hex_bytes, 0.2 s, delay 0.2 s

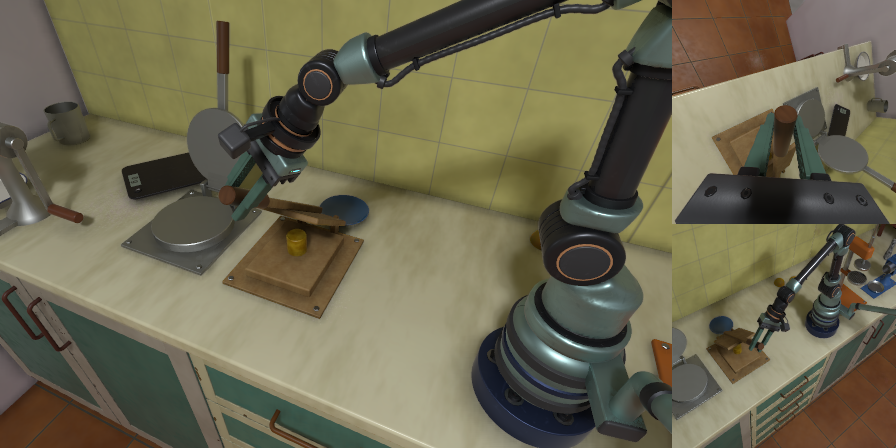R -138 330 453, -55 81 17, -55 -51 66, 26. Camera 580, 1 63 78, 100 -2 0

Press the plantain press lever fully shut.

86F70C92582883D73BCD5
